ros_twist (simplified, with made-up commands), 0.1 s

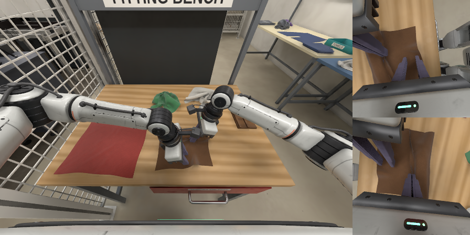R 440 -79 881, -1 26 -97, 100 1 0, 2. L 351 -38 876, 0 -31 -95, -100 0 0, 30. Base. Head 0 49. Camera 148 0 1368, 66 0 -75, 0 -100 0

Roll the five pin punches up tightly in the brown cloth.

right_twist: {linear: {x: 0.000, y: 0.000, z: 0.000}, angular: {x: 0.00, y: 0.00, z: 0.00}}
right_gripper: {position: 0.000}
left_twist: {linear: {x: 0.003, y: 0.006, z: 0.003}, angular: {x: 0.00, y: 0.00, z: 0.00}}
left_gripper: {position: 0.030}
cmd_vel: {linear: {x: 0.000, y: 0.000}, angular: {z: 0.00}}
head: {pan: 0.00, tilt: 0.00}
